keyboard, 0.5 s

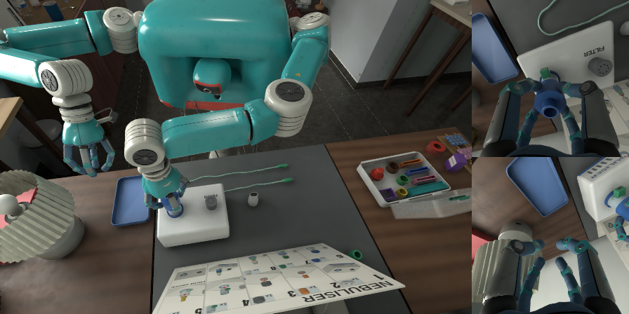R -346 479 329, -2 91 -42, 36 -39 -85, 29, tips 0 -21 123, 22 0 123, 0 21 123, -22 0 123. L -164 543 278, 1 100 -2, 83 1 57, 37, tips 0 25 122, 25 0 122, 0 -26 122, -26 0 122. Base. Camera 696, 0 80 61, 100 0 0

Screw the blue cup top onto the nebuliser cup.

L> d1 r2 q31 j1 z14 thumb 0 17 3 index 22 0 5 middle 0 -22 5 ring -22 0 4
